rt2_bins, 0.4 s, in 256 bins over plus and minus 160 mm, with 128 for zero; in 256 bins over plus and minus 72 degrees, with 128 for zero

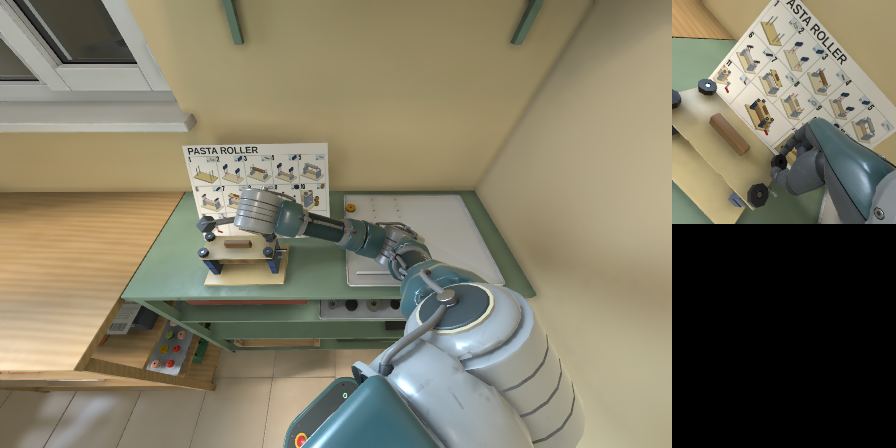R 518 -144 128, 0 -1 -100, 91 -40 0, 9, tips 18 31 124, 15 66 125, 6 45 63, -10 42 56, -21 41 51. Base. Head -39 50. Camera 114 -50 618, 50 -40 -77, -63 -78 0

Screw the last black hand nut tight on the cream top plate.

0 127 127 126 128 129 181 222 128 122 129 127 136 129 128 127 129 129 127 128 128 128 128 128 128 128 128 128
